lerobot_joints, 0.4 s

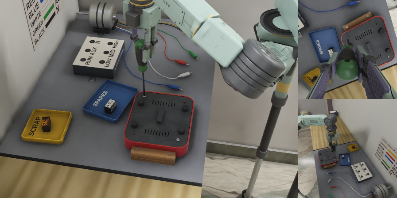R joints -63 116 63 112 55 102 73, 601 -17 225, 0 0 -100, -73 68 0, 31. Torso joints 585. Base. Camera 659 885 886, -6 -73 -68, -100 8 0
{"j1.pos": -62.8, "j2.pos": 116.0, "j3.pos": 63.3, "j4.pos": 111.9, "j5.pos": 55.0, "j6.pos": 102.1, "j7.pos": 73.5, "grip.pos": 26, "t1.pos": 584.9, "forward.pos": 0.0, "left.pos": 0.0, "turn_left.pos": 0.0}

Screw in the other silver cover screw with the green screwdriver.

{"j1.pos": -64.0, "j2.pos": 117.0, "j3.pos": 63.5, "j4.pos": 112.4, "j5.pos": 54.4, "j6.pos": 101.3, "j7.pos": 23.5, "grip.pos": 1, "t1.pos": 585.3, "forward.pos": 0.1, "left.pos": -0.1, "turn_left.pos": 0.0}
